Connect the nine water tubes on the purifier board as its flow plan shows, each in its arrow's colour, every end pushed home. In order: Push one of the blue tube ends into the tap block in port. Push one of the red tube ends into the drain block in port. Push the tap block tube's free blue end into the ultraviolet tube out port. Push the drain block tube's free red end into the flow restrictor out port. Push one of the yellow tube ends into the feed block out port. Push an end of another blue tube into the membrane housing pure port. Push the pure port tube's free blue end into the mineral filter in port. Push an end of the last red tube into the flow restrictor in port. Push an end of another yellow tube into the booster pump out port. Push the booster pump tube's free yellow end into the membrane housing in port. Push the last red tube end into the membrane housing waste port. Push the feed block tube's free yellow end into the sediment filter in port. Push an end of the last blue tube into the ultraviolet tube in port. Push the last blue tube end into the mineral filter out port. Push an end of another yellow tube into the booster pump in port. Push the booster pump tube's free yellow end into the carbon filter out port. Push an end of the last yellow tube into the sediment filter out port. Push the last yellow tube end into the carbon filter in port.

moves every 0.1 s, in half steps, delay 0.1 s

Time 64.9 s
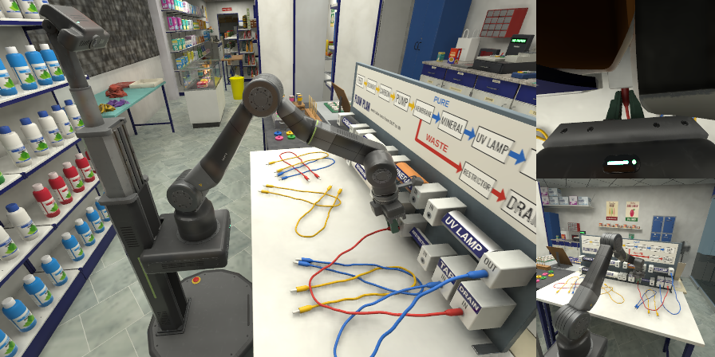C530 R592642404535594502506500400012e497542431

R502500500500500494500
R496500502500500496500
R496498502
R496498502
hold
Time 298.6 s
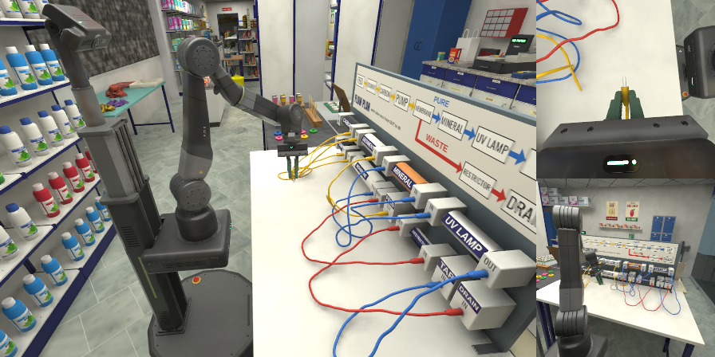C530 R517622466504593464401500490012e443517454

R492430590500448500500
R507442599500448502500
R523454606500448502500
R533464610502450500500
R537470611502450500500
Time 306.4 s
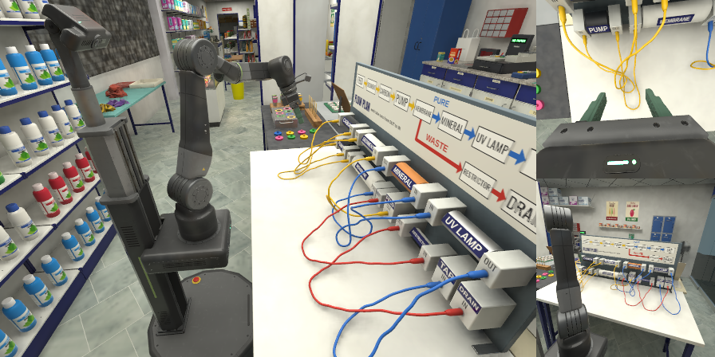C530 R530592527535594503507501400081e444519465

R491498491
hold
hold
hold
hold
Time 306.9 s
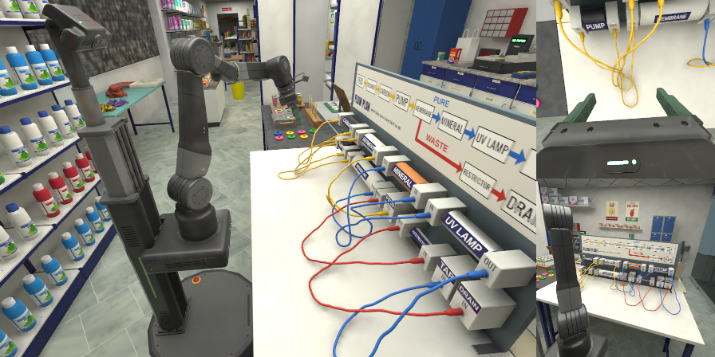C530 R529592527534594503507500400110e443519464

hold
R500498498
hold
hold
hold
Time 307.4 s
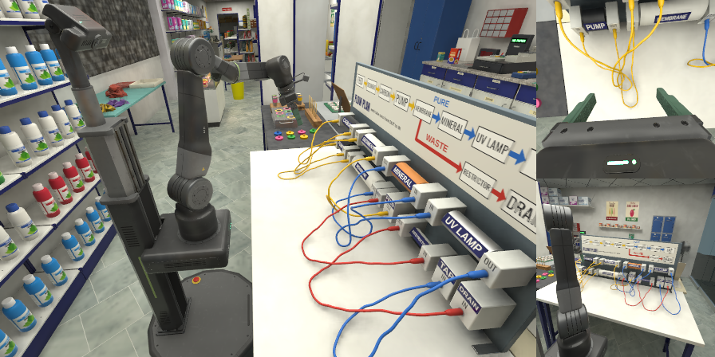C530 R530592527534594503507500400110e443519464

done
